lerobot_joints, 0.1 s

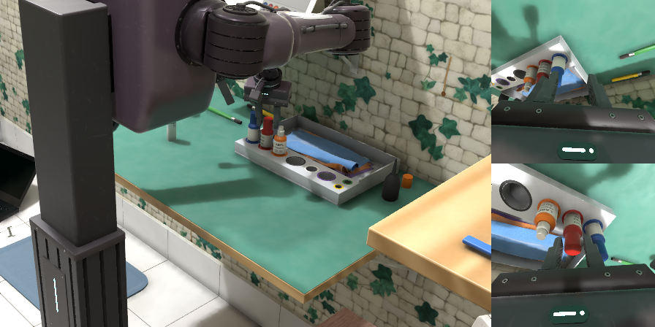R joints 84 3 -103 78 -65 -14 134, 507 81 107, 23 12 -97, -50 87 0, 32. L joints 2 4 -11 120 62 -105 -80, 469 194 152, 35 -23 -91, 55 84 0, 45. Torso joints 809. Base. Camera -694 -990 852, 64 61 -48, 71 -71 5
{"right_j1.pos": 84.4, "right_j2.pos": 3.4, "right_j3.pos": -103.1, "right_j4.pos": 78.3, "right_j5.pos": -65.1, "right_j6.pos": -13.6, "right_j7.pos": 134.0, "right_grip.pos": 29, "left_j1.pos": 2.2, "left_j2.pos": 4.0, "left_j3.pos": -11.3, "left_j4.pos": 119.7, "left_j5.pos": 62.0, "left_j6.pos": -104.8, "left_j7.pos": -79.6, "left_grip.pos": 41, "t1.pos": 808.6, "forward.pos": 0.0, "left.pos": 0.0, "turn_left.pos": 0.0}

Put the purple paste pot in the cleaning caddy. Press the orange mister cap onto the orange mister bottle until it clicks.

{"right_j1.pos": 84.4, "right_j2.pos": 3.4, "right_j3.pos": -103.1, "right_j4.pos": 78.3, "right_j5.pos": -65.1, "right_j6.pos": -13.6, "right_j7.pos": 134.0, "right_grip.pos": 35, "left_j1.pos": 2.2, "left_j2.pos": 4.0, "left_j3.pos": -11.3, "left_j4.pos": 119.7, "left_j5.pos": 62.0, "left_j6.pos": -104.8, "left_j7.pos": -79.6, "left_grip.pos": 41, "t1.pos": 808.7, "forward.pos": 0.0, "left.pos": 0.0, "turn_left.pos": 0.0}
